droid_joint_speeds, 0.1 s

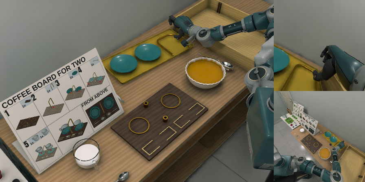R joints 57 115 -88 108 -16 -43 126, 377 -689 90, 46 -51 -73, 49 -54 68, 34, tips 16 9 119, 16 74 107, 6 43 74, -10 40 66, -21 39 59. Torso joints 616. Base. Camera 409 699 1090, 7 -69 -72, -100 -10 -1

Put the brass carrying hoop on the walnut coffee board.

[-0.26, -0.14, 0.31, -0.35, 0.66, 0.41, -0.41, 0.78, 0.004, 0.031, -0.013, -0.005, -0.018, -0.007, 0.000, 0.000, 0.000, 0.000, 0.000, 0.000, 0.000, 0.000, 0.000, 0.000, 0.000, 0.000, 0.00]
